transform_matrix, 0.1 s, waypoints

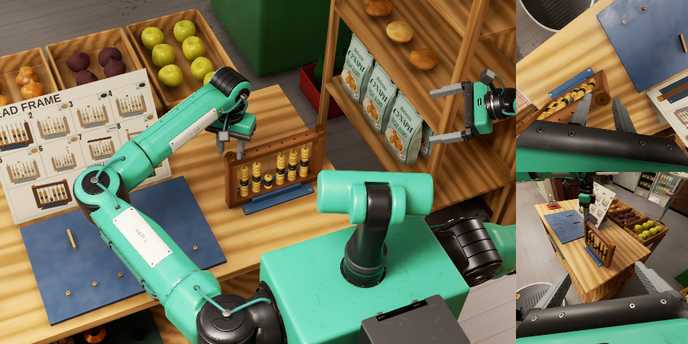R 413 -375 359, 51 70 -50, 86 -45 25, 110. L 601 50 213, 0 0 -100, 63 78 0, 37. Base. Camera -590 475 1588, 61 -25 -75, -36 -93 2
right matrix: 0.048 0.857 0.513 0.413 0.556 -0.449 0.699 -0.375 0.830 0.251 -0.498 0.359; gripper: 0.110
left matrix: -0.776 0.631 -0.003 0.601 0.631 0.776 0.002 0.050 0.003 0.000 -1.000 0.213; gripper: 0.037
base: 0.000 0.000 0.000

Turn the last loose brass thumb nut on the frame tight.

right matrix: 0.047 0.857 0.513 0.413 0.556 -0.449 0.699 -0.375 0.830 0.253 -0.498 0.359
left matrix: -0.776 0.630 -0.002 0.594 0.630 0.776 0.004 0.052 0.004 0.002 -1.000 0.248; gripper: 0.044
base: 0.000 0.000 -0.001
